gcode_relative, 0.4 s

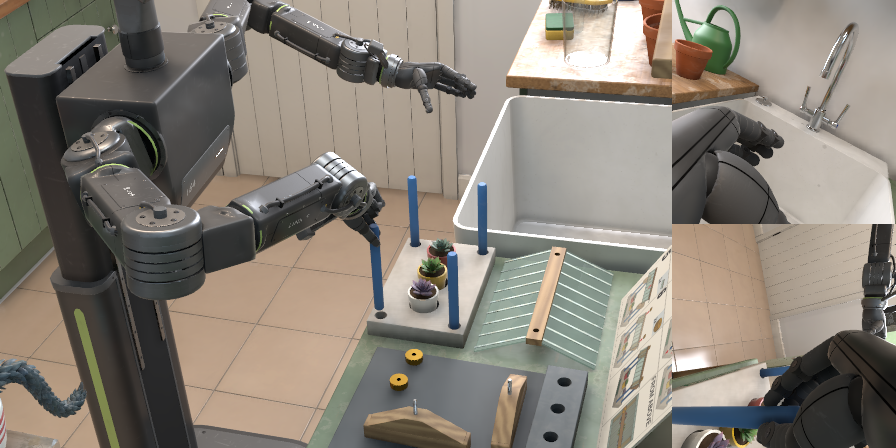R 418 -53 185, 38 23 -90, -48 88 2, 10, tips 13 27 105, 20 49 106, 5 49 106, -9 35 48, -18 34 44. L 447 396 206, 70 -58 -43, -68 -73 -12, 81, tips 13 10 103, 18 -89 104, 3 -90 105, -11 -90 102, -24 -88 86. Base. Camera 820 -1308 1043, -29 79 -53, 95 29 -8

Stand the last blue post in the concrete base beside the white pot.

T1 G91 G1 X-1.0 Y-2.0 Z-2.6 A0.8 B-0.8 C0.0 S0.0
